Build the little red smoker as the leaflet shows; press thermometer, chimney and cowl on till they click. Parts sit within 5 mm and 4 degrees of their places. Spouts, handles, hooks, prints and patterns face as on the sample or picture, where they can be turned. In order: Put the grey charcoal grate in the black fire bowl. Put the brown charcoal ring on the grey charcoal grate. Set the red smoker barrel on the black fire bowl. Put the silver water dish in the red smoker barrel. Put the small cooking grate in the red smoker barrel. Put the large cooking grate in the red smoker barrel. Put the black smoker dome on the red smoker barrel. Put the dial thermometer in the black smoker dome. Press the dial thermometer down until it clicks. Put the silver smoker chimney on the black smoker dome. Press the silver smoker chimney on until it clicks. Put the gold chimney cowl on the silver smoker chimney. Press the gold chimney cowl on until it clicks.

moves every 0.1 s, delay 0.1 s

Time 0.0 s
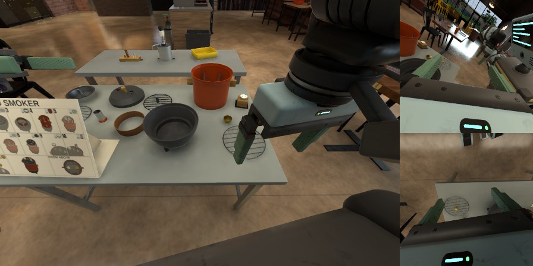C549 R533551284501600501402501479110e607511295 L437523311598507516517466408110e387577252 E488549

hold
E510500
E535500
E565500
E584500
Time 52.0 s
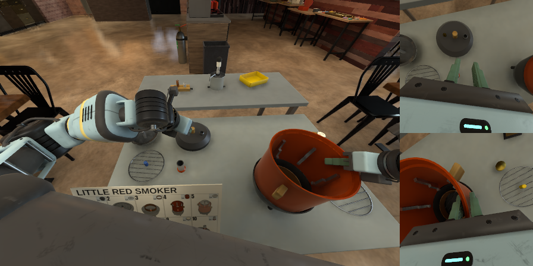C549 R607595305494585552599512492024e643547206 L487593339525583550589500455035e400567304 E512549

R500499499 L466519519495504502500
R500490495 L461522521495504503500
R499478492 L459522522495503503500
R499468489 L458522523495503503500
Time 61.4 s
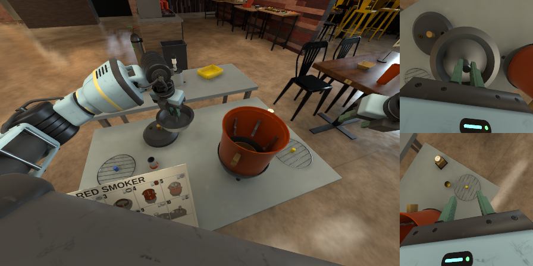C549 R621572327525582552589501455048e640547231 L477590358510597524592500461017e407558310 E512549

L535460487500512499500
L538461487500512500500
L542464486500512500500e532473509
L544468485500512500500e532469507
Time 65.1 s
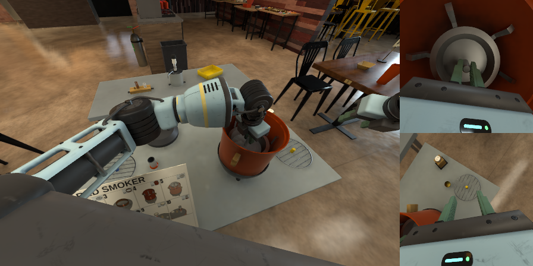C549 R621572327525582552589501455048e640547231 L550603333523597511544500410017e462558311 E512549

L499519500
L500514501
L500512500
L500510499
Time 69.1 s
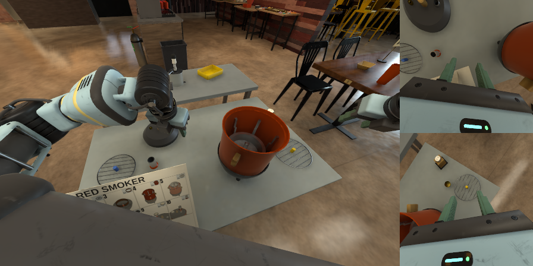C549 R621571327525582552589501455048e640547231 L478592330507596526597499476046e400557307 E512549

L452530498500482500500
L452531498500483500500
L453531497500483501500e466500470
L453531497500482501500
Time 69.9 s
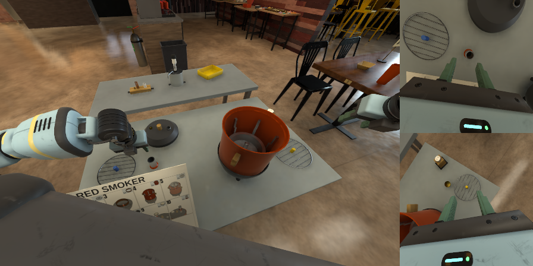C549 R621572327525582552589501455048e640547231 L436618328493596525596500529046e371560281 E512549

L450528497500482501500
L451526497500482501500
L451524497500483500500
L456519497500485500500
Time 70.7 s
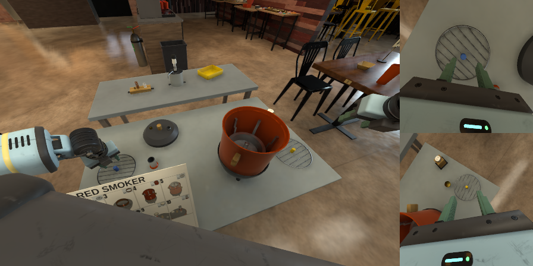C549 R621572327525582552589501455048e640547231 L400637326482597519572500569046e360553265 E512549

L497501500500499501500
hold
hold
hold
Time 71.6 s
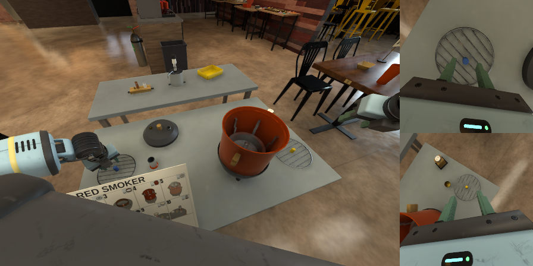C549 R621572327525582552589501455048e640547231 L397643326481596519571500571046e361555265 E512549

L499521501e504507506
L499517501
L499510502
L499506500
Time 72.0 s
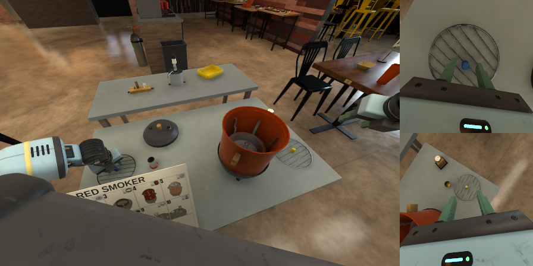C549 R621572327525582552589501455048e640547231 L397651327481596520571499571046e362558267 E512549

hold
L500501500
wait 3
L500500500500500500460
L500500500500500500460
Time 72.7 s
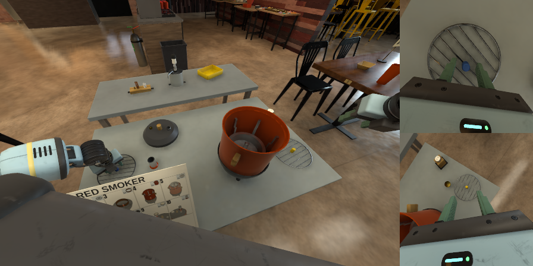C549 R621572327525582552589501455048e640547231 L397652327481596520571499571046e363559268 E512549

L500500500500500500460
L500500500500500500470
hold
hold
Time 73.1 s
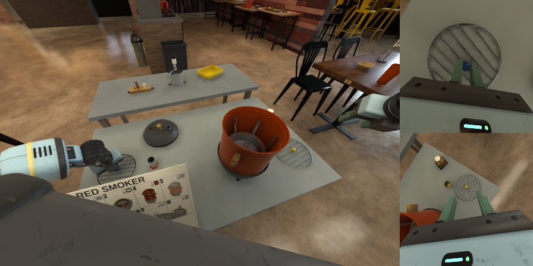C549 R621572327525582552589501455048e640547231 L397652327481596520571499571017e363559268 E512549

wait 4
L501495500500501500500
L503486500500503500500
L508475501500506500500
L514467501500510500500
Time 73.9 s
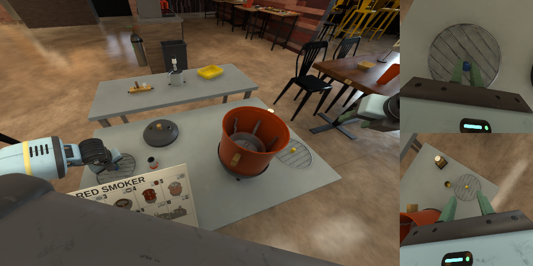C549 R621572327525582552589501455048e640547231 L398649327481596521573500569017e362558267 E512549

L520462502500515500500
L525459502500518500500
L529459502500518500500
L531459502500518500500
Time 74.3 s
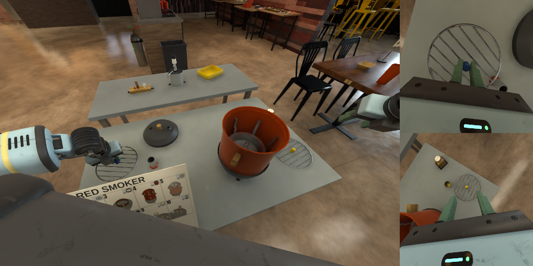C549 R621571327525582552589501455048e640547231 L407632327486596524587500550017e361553266 E512549

L533460503500519500500
L536461503500519500500
L537464502500519500500
L539465502500519500500e510500520
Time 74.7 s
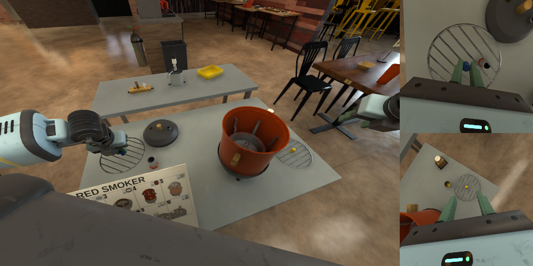C549 R621572327525582552589501455048e640547231 L422615328493596527597500524017e362553269 E512549

L540466502500519500500
L541467502500519500500
L543469502500519499500
L544469503500518499500
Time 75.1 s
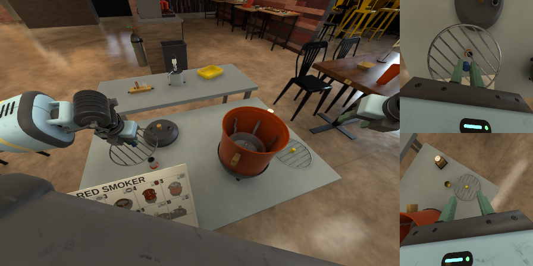C549 R621572327525582552589501455048e640547231 L439601329501596528600500495017e368554279 E512549

L544471502500518500500
L546473502500519500500e530497533
L547474502500519500500
L547475502500519500500
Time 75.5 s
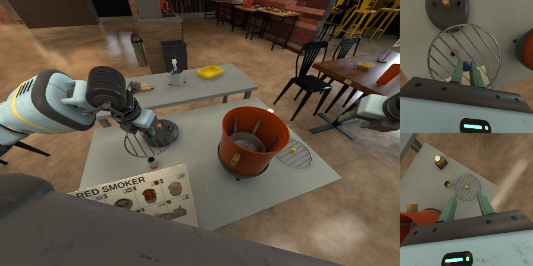C549 R621572327526582551589501455048e640547231 L459589330509596526595500467017e380554293 E512549

L547477501500519499500
L548480501500519499500
L548481501500518500500
L550482502500518500500
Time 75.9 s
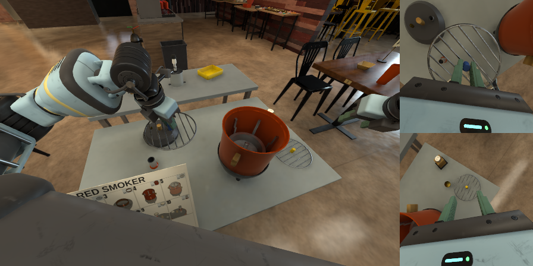C549 R621572327526582552589501455048e640547231 L479580331516596522581500442017e396552306 E512549

L550485501500519500500
L549487501500519499500
L550488501501519499500
L550491501501519499500
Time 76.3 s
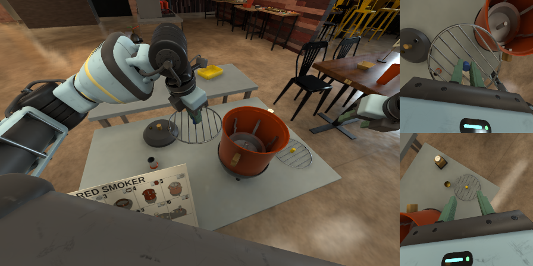C549 R621572327526582552589501455048e640547231 L501573331522596517562500421017e415549314 E512549

L550494501500519500500
L550496501500518500500
L550499501500518499500
L549502501500519499500
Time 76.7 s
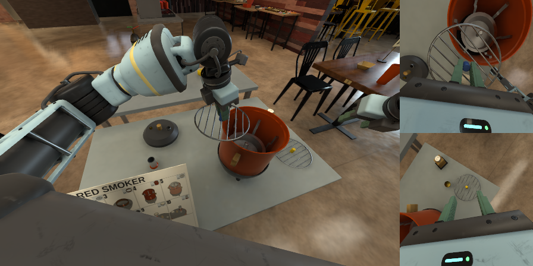C549 R621572327525582552589501455048e640547231 L523571332525596510537500407017e435546317 E512549

L547505501500519499500
L544508501501518499500
L538510501501515500500
L529509501501511500500
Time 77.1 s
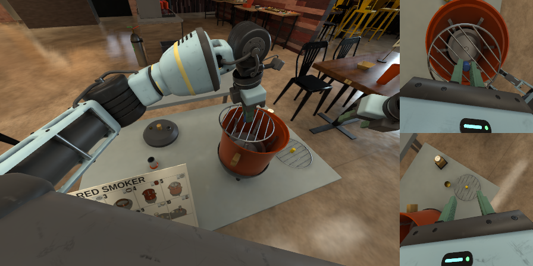C549 R621572327525582551589501455048e640547231 L543574332527596502510500401017e454545315 E512549

L519506501500508499500
L510504501500505499500
L504502500
L501500500
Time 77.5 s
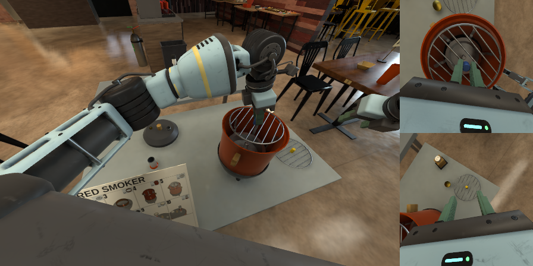C549 R621572327525582552589501455048e640547231 L550577332528596500499500400017e463545313 E512549

hold
hold
L500499500
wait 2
L500509500500501500500
L500520501501501501500
L499526501
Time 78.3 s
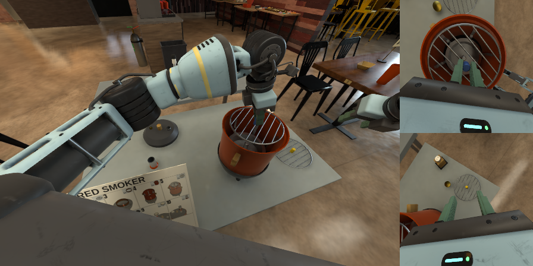C549 R621572327525582552589501455048e640547231 L550578332528596500499500400017e463546313 E512549

L499523500
L499517500
L500509500
L500503500
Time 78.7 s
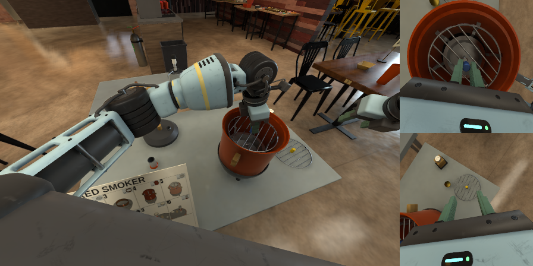C549 R621572327525582552589501455048e640547231 L550588332527596500499501400017e462551312 E512549

hold
hold
hold
L500508499499500499500
L500516499
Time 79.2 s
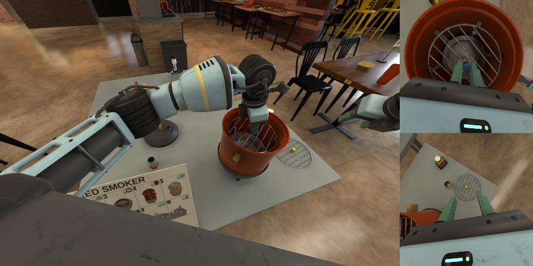C549 R621572327525582552589501455048e640547231 L550589332527596500499501400017e462552312 E512549

L499520500
L500518500
L500516499
L500512500
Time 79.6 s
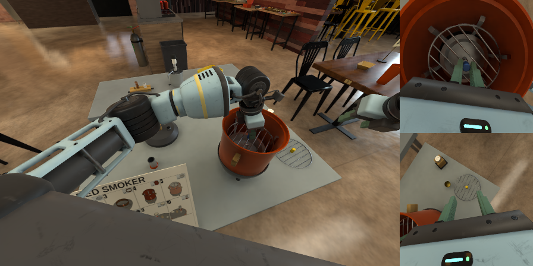C549 R621572327525582552589501455048e640547231 L550597332528596499499500400017e461556312 E512549

L500510500
L500509500499500500500
L500506500
L500503500
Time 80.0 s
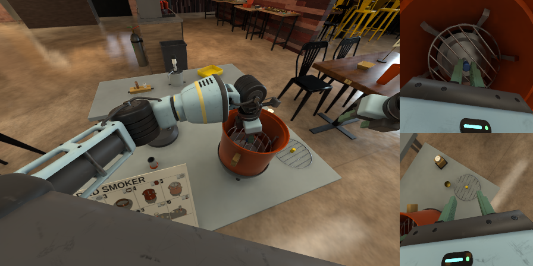C549 R621572327525582552589501455048e640547231 L550602332528596499499499400017e461559312 E512549

hold
L500504499
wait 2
R501510505 L500504499499500500529
R502522510500499500500
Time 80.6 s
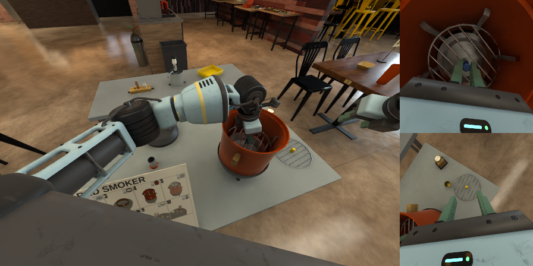C549 R621572327525582552589501455048e640547231 L550602332528596499499500400017e461559312 E512549

R504534514 L500503500
R505542517499499500500 L500498501500500500500
R505548519499498500500 L500489500
R505549520 L500478500
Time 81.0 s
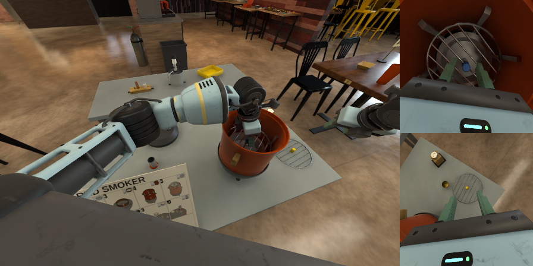C549 R623588334525582551590500456048e639552234 L550603332528596499499499400046e461559312 E512549

R504550519500499500500 L500466500
R504551518500499500500 L500458500
R505551518500499500500 L499456500
R505551518500499500500 L498463501500499500500
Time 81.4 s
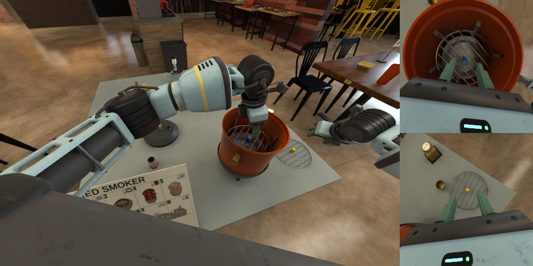C549 R625610342524583551591500458048e635560239 L550587332528596499499499400046e462552313 E512549

R504550517500498500500 L495473503500497499500
R503547514e487516515 L491483504500494498500
R503537511 L484487506500490497500
R502527508500500499500 L479487508500487496500
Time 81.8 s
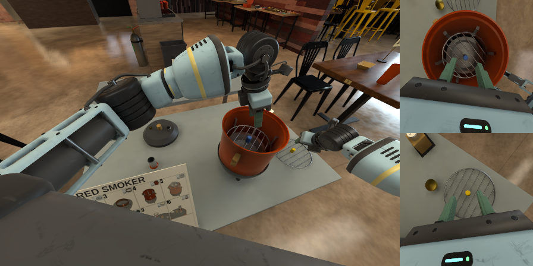C549 R626628348522583551591500459048e629568246 L548577333529596501503500400046e460546314 E512549

R501516505 L474488510501484496500
R500508502500499500500 L471490511501483495500
R501503500 L469493512501483495500
R500502500 L469497512501483495500
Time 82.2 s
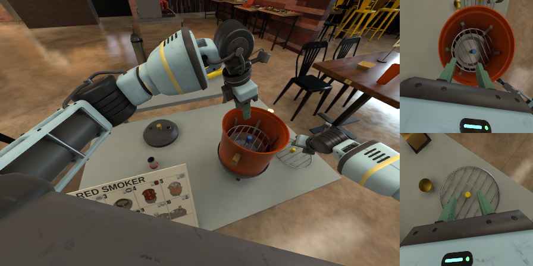C549 R627637351522583551592500460048e626571249 L536572338535593510529500404046e447546316 E512549

L469501512502483496500
L468504513502482496500
L469508512502482496500
L469512512503483496500
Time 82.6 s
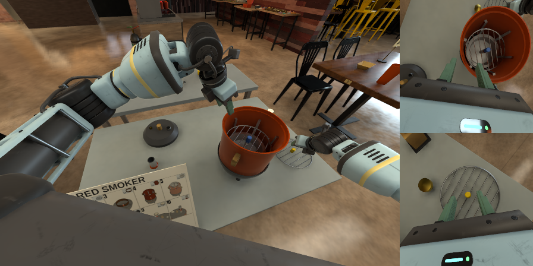C549 R627637351522583551592500460048e626572249 L522572343537590523553499415046e432549317 E512549

L471515512504483496500
L471519512503483497500
L473522511503483497500
L474524510504483497500
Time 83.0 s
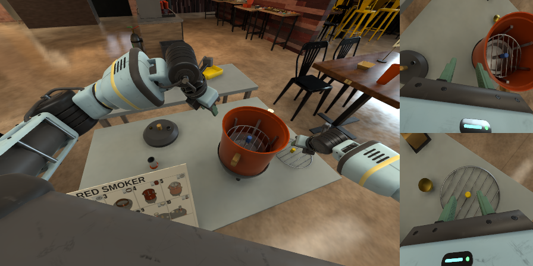C549 R627637351522583551592500460048e626572249 L509580348535586536573499432046e419554314 E512549

L477525509504484497500
L480523508504486498500
L486518505503489499500
L491512503502492499500
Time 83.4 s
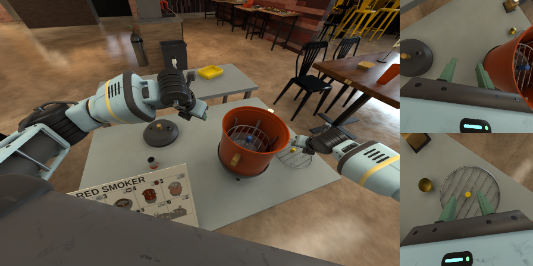C549 R627637351522583551592500460048e626572249 L500590352529583548586500450046e411561311 E512549

L495507502
hold
hold
hold
R502509502
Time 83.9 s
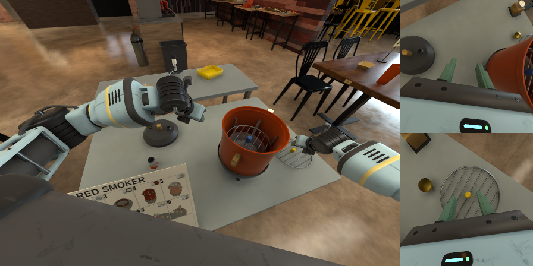C549 R627637351522583551592500460048e626572249 L498592353527582551589499454046e409563309 E512549

R503518505
R503523506
R503522506
R503520505
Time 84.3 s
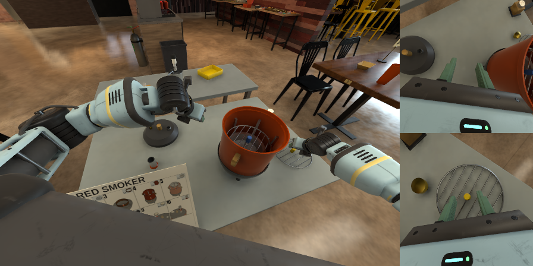C549 R628644353522583551592500460048e623574251 L498592353527582551589499454046e409563309 E512549

R502516504500500501500
R502510503
R501505502
hold
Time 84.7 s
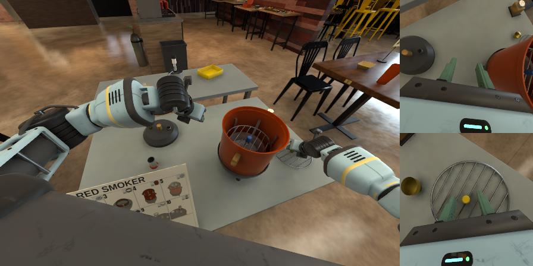C549 R629651355521583551592501460048e619578254 L498592353527582551589500454046e409563310 E512549

R500501500
hold
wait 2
R500500500500500500460
R500500500500500500460
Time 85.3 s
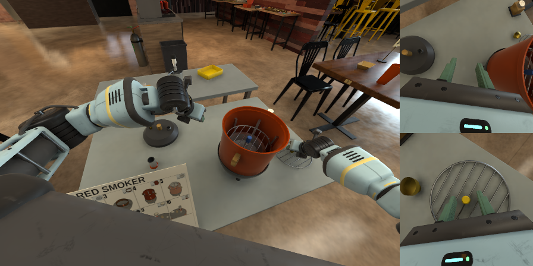C549 R629651355521583551592501460048e619578254 L498592353527582551589499454046e409563309 E512549

R500500500500500500460
R500500500500500500467
hold
hold
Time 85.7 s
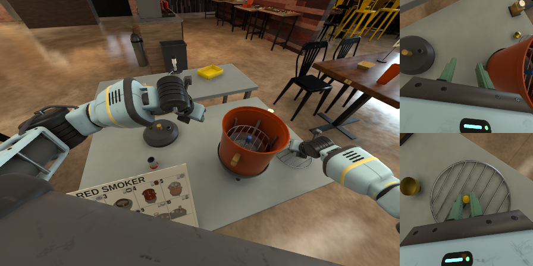C549 R629651355521583551592501460017e619578254 L498592353527582551589499454046e409563310 E512549

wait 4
R500494500
R500485501
R500473503500499500500
R499462504500498500500
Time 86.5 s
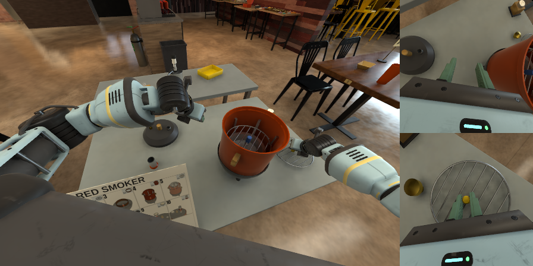C549 R629647355521583551592501460017e620577254 L498592353527582551589499454046e409563309 E512549

R498455505500496500500
R498450506500495499500
R497447508500495500500
R496446509501496500500
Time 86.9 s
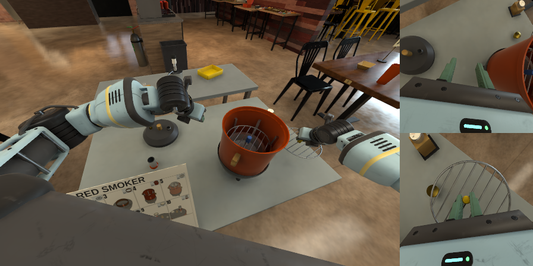C549 R628627357519584552594500466017e625569252 L498592353527582551589499454046e409563309 E512549

R494447509500496500500
R491448509500495500500
R487447509500494500500e501477508
R484449508500495500500e499477509
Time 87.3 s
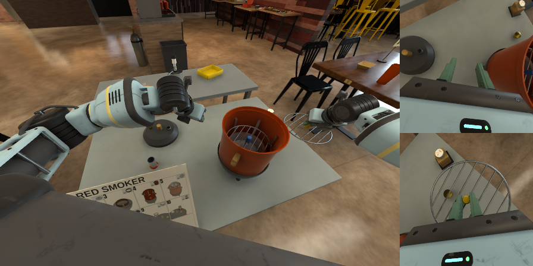C549 R625604361515583553596501473017e626560254 L498592353527582551589499454046e409563309 E512549

R480450508500495500500e497479510
R474452506500495500500
R468458502500494499500
R461461499501494500500
